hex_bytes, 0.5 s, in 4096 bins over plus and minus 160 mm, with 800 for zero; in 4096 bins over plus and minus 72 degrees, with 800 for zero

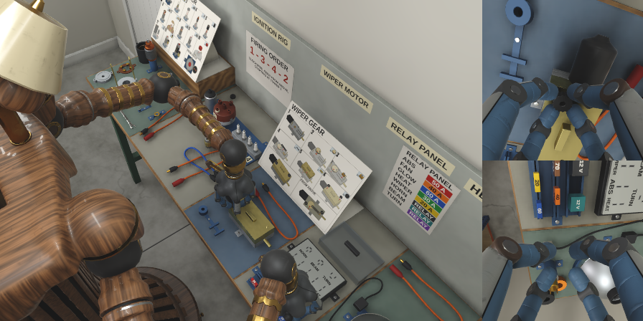R 142 1179 405, 24 97 -1, 96 -24 -17, 30, tips 0 -25 179, 25 0 179, 0 25 179, -25 0 179. L -36 1254 801, 0 100 0, -12 0 99, 22, tips 0 21 179, 22 0 180, 0 -20 180, -21 1 180. Base. Camera 1338, -1 78 62, 100 1 0

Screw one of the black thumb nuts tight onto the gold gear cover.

800800800800800800D8580080080080080080080080080080080080080080180280B801D96FBF8007367846E781975A80390C76090B7FA768800800800
